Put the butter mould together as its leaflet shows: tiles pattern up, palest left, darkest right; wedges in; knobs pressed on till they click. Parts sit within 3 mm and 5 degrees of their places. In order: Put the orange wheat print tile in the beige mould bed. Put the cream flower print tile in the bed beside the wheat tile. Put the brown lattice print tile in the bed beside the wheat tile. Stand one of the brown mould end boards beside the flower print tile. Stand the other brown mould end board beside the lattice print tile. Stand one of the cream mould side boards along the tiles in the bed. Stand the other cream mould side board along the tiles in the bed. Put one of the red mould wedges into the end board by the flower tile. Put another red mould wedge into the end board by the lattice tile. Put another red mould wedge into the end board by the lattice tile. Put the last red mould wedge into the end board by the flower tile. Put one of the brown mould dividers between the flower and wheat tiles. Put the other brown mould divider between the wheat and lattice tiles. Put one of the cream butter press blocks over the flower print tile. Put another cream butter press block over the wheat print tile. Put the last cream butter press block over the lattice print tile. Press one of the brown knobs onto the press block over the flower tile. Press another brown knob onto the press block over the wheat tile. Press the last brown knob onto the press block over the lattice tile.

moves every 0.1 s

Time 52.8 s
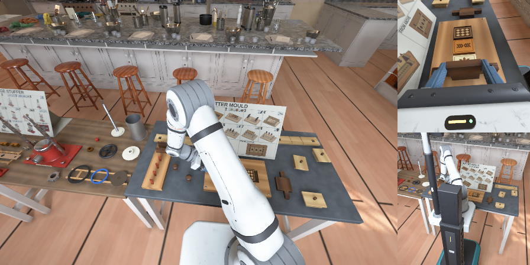C546 R521669355585552490488500401069e493554328

hold
hold
R500500500
hold
R500500500500500500510
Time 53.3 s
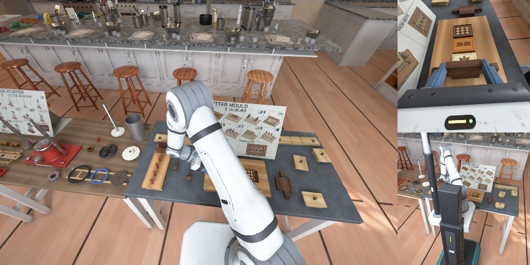C546 R521670355585552490488500401069e493555329

hold
hold
hold
hold
hold
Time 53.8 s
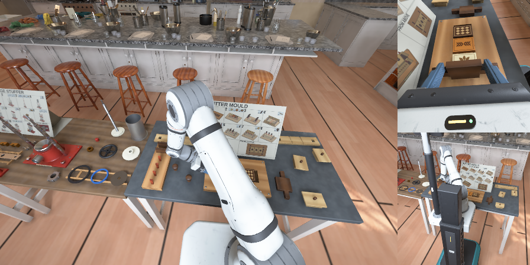C546 R521670355585552490488500401079e493555329

R501491499
R504482498498501501503
R517480495491506506500
R531484491484512512500
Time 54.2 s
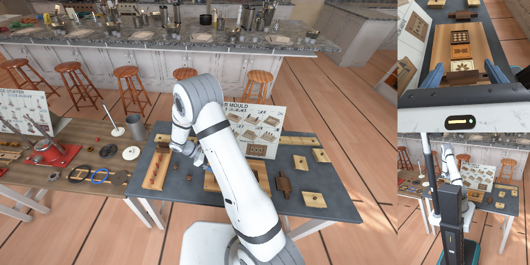C546 R526663354581555480483491402082e498549327

R540489489480515516500
R541492487478516518500
R541493486479516522500
R540494487482516525500
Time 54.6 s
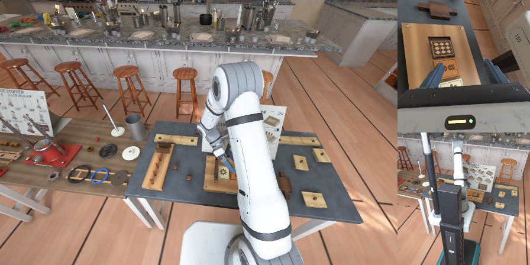C546 R543660348553565446470455416082e520544331

R538494487486515528500
R535495488489514530500
R535496490494514532500
R535498492499514533500
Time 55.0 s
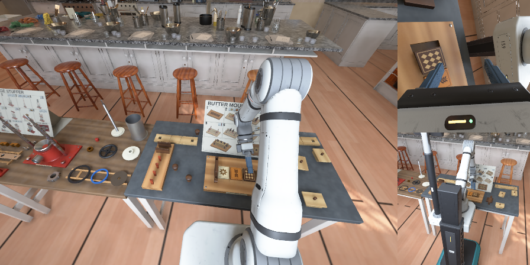C546 R558658344508571430480432429082e544541331

R535500494505513532500
R535502496510513531500
R537503498514512529500
R539504498517511526500
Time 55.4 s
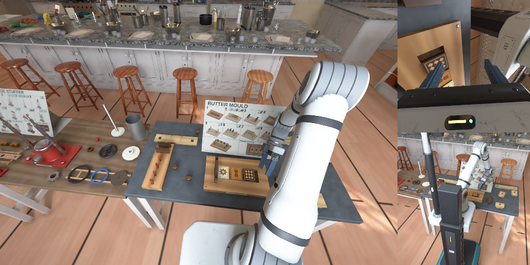C546 R574659343462574445496439421082e568541325

R541505498521511522500
R544507497524511519500
R545508496525510514500
R545510495525509510500
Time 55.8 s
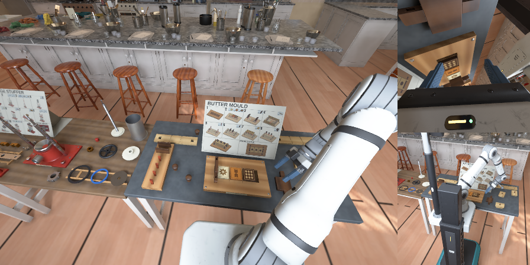C546 R593662342437575480494469405082e588544314

R543513495524509508500
R540519495522509506500
R531527496517507503500
R520532497511504502500
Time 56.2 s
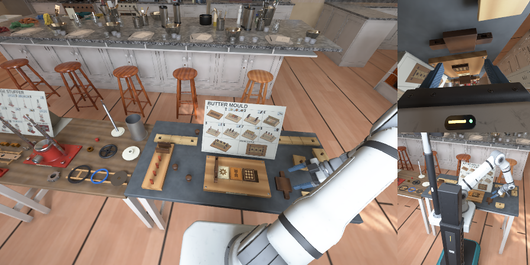C546 R608672340430571509484497401082e605551305

R509528499506502501500
R503520500
R500510500
hold
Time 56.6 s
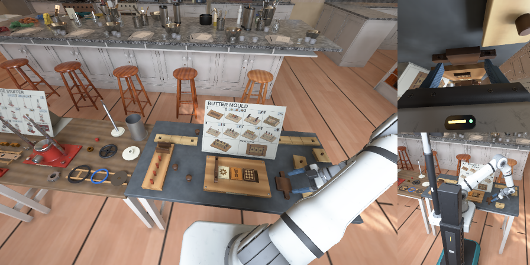C546 R610679340430570512483500401082e610558305

hold
hold
hold
R500506500
R499513500
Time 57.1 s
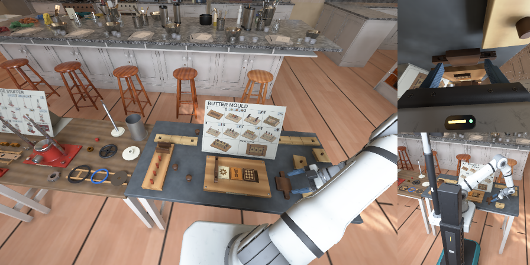C546 R610681340430570512483500401082e611559306

R499515500
R500513500
R500508500
hold
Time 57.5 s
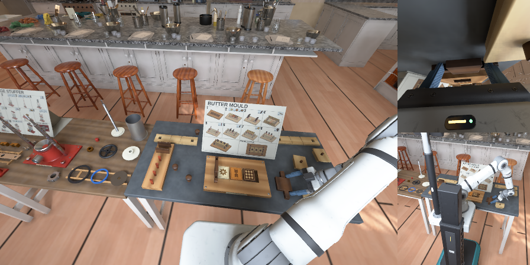C546 R610685340430570512483500401082e612563307

hold
R500499499500500500460
R500499499500500500460
R500500500500500500460
hold
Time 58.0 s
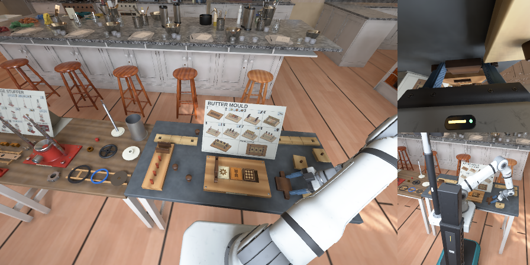C546 R610685340430570512483500401073e612563307

R500500500500500500460
R500500500500500500490
R500500500500500500490
R500500500500500500490
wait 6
R499491500499500499500
R498482500497499498500
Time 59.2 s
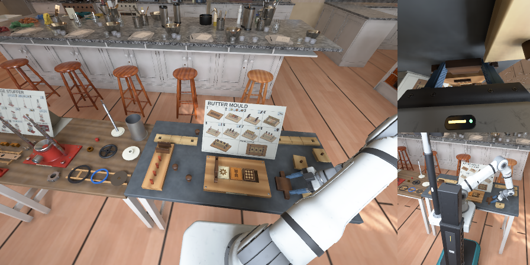C546 R610684340430571512483500401069e612562307

R493473499490496494500
R487468499482494490500
R482469500476493486500
R480474499473492484500
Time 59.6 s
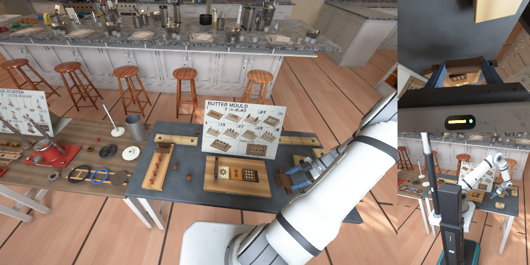C546 R605672339441580489489479403069e599549310

R479479500473491481500
R479482501475491478500
R479484502479491475500
R479487503484491472500
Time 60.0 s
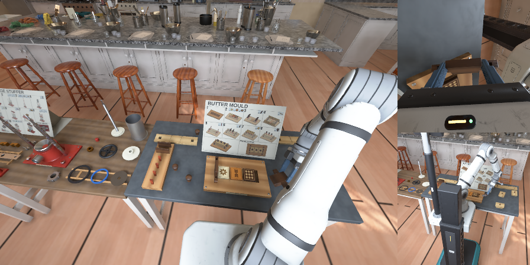C546 R596664339471583453488448415069e580542319

R479491505490491469500
R479493506496490468500
R479495508502489468500
R478497510508488469500
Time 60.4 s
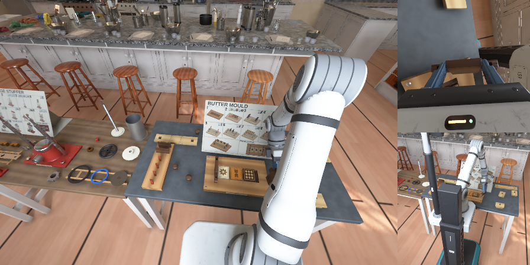C546 R587661342519582446476450417069e559536322

R477500511514488472500
R476501512518487475500
R476502513521487478500
R477504513521487481500
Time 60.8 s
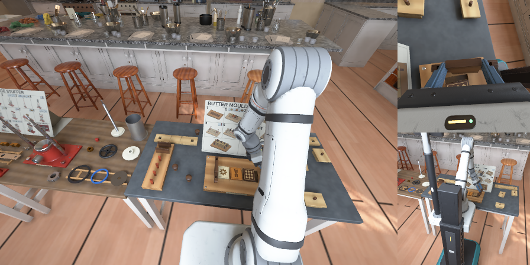C546 R577661347558577473480482404069e541533321

R483507510516491487500
R491508506510495493500
R497505502
R499502500501499499500
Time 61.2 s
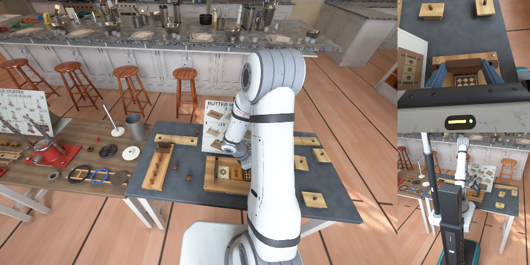C546 R572664349570571491488500401069e534534323

hold
hold
R501504500
R501508500
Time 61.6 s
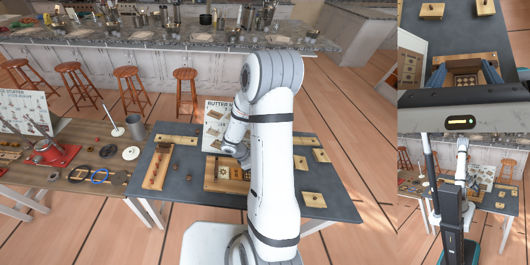C546 R572665350570571492488500401069e533535324

R501510500
R500509500
R499509500
R499509500
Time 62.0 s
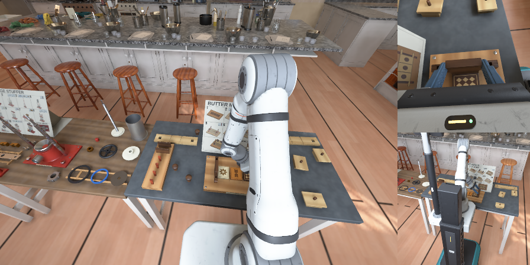C546 R572669350570571492488500401069e533538328

hold
hold
hold
R500500499500500500510
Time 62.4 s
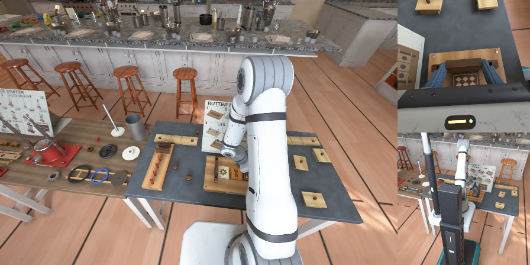C546 R572670350570571492488500401069e533539329

hold
hold
hold
hold
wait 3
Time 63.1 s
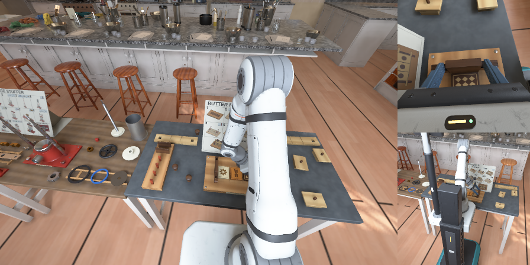C546 R572671349570571492488500401079e533539329

R500491500
R503481501498499501492
R516473503491492503500
R530472506484485506500
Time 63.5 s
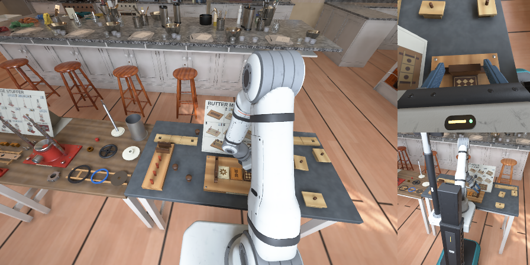C546 R575664350569572491493495400074e536534323

R539478508479481508500
R543485509476478509500
R545490510475476509500
R545493509475476509500
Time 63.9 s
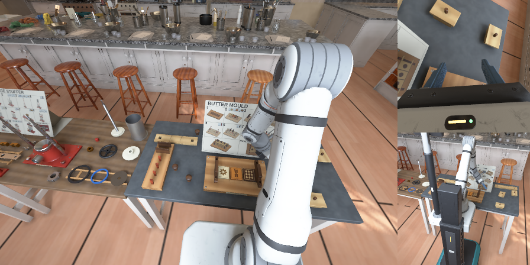C546 R592656354563577487526464411071e548530317

R546495509476475510500
R547496510476473510500
R548497510477471511500
R547498510478471512500
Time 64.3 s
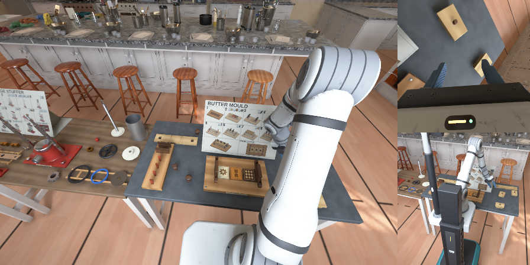C546 R612655358556581482563445445071e560532317

R545500510480471512500
R543501511482471512500
R540502514484471512500
R537503518484470511500
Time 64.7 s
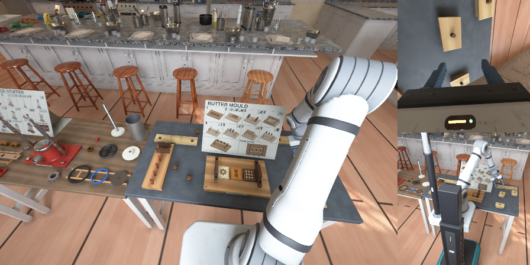C546 R631655363548586482586450492071e572537318

R532503523485468511500
R528503529486466510500
R523503533488465510500
R518504537489465509500
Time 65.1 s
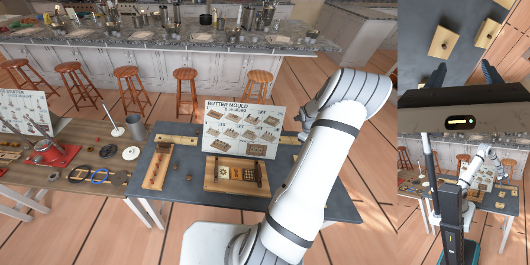C546 R643657375542590485584468543071e580545323

R514504541490465508500
R510505544491464508500
R507507546492464509500
R506510547492464509500
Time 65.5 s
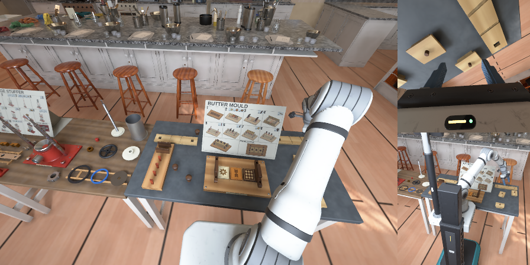C546 R648659394535593493553486584071e584557330

R506519546493465508500
R505529542494468507500
R503536530495476505500
R502538518497485503500
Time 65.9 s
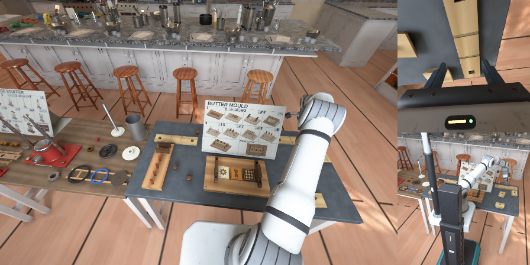C546 R649670411527596498512499599071e589577339

R501531509
R500521503501498501500
R500510500
R500503499
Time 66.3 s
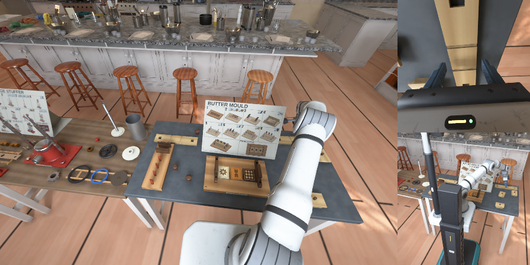C546 R650680413525597499506500600071e591585341

hold
hold
R500506500
R501513500
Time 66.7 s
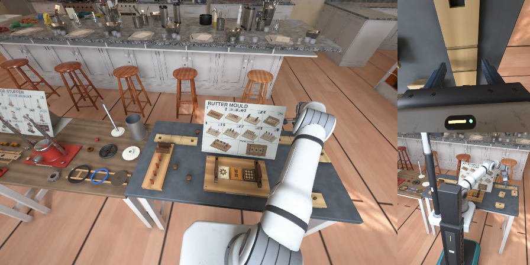C546 R650682413525597499506499600071e591585342

R501516500
R500513500
R500507499
hold
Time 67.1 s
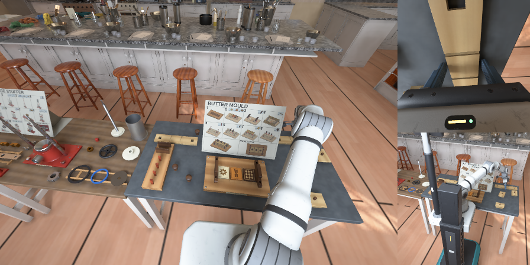C546 R650687413525597499506499600071e591589342

hold
R500500500500500500460
R500500500500500500460
R500500500500500500460
R500499500500500499460
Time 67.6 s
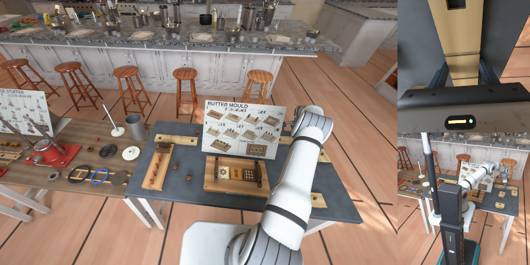C546 R650687413525597499506499600060e591589342

R500499500500500499490
R500500500500500500490
R500500500500500500490
hold
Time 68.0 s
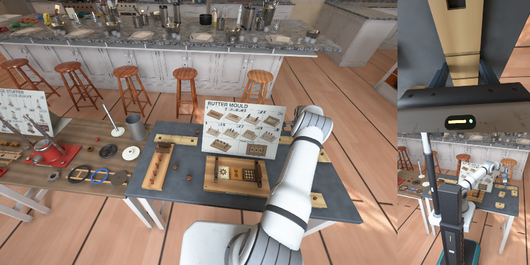C546 R650687413525597499506499600060e591589342

hold
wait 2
R500491500
R500481500
R500471499
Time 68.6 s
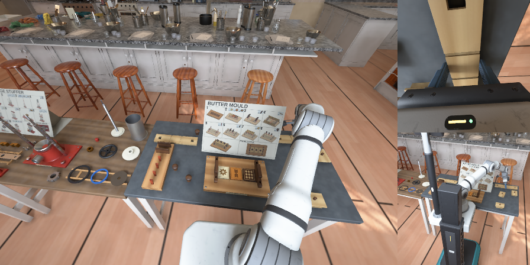C546 R650683413525597499506499600060e591587342

R500467499
R500471500
R499480500
R500491500
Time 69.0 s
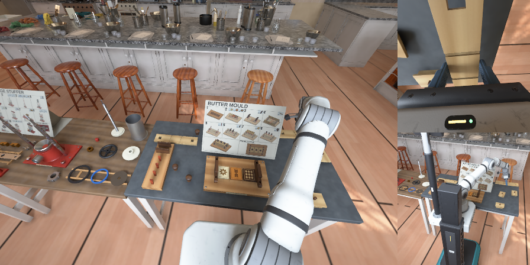C546 R650672413525597499506499600060e590580340

R500497500
hold
hold
B496500500
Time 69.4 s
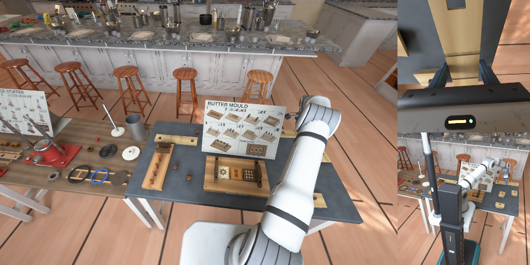C546 R650671413525597499506499600060e590580340

B484500500
B471500500
B463500499
B463500499
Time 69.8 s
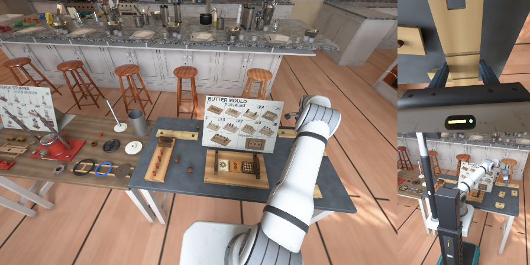C546 R650671413525597499506499600060e590580342

B471500499
B484500499
hold
hold
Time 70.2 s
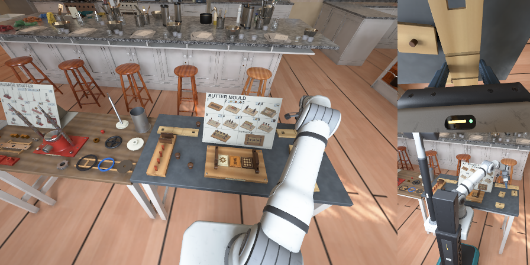C546 R650672413525597499506499600060e590579340

hold
hold
hold
hold
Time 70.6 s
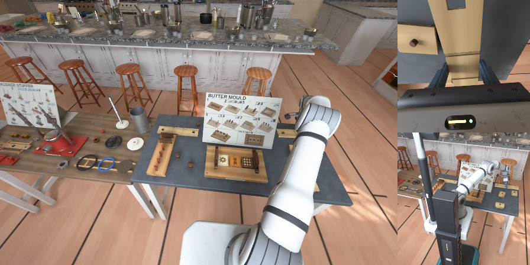C546 R650671413525597499506499600060e590580340

R500491495499502498500 B500500500
R499481487498504496500
R497473472494508491500
R496472459491513487500
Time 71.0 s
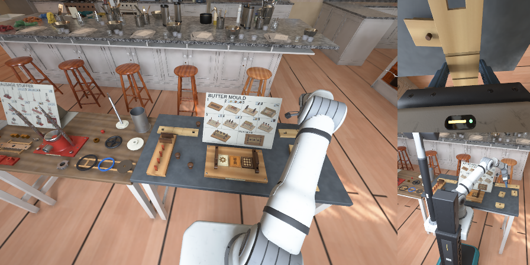C546 R649664405534594491515504599060e587572338

R496474454490515485500
R495476453490515484500
R490477453492515481500
R482477454495514477500
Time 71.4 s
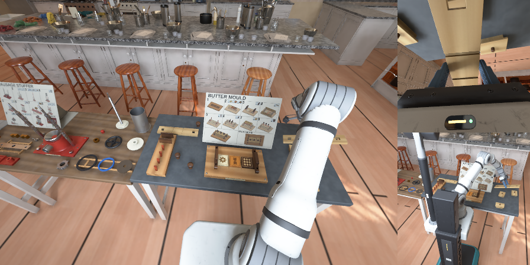C546 R647655387550582473535509593060e580557333

R472477459499511474500
R464478467504507472500
R458482478509502472500
R455485487512498473500
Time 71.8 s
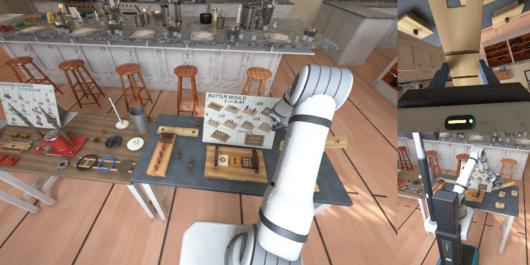C546 R631645373578556472543483588060e566545329

R454488493514496475500
R454490497515494477500
R451493498518492480500
R447496499521490483500
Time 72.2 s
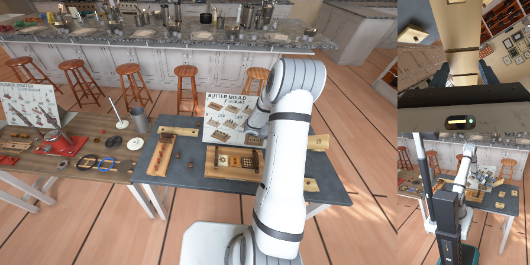C546 R610641371595532492524450583060e551541330

R445499500523487488500
R445503500524484492500
R446506500525481497500
R445509501526479501500
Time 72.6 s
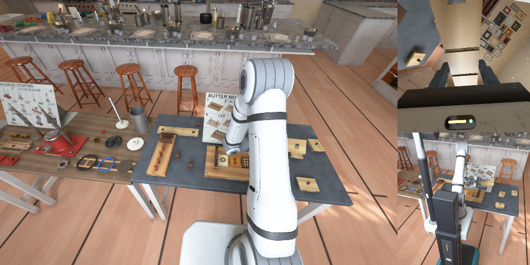C546 R587643371595519526498421562060e535541331

R446512501526477506500
R447514502526476508500
R448515502526475510500
R449517501525475510500
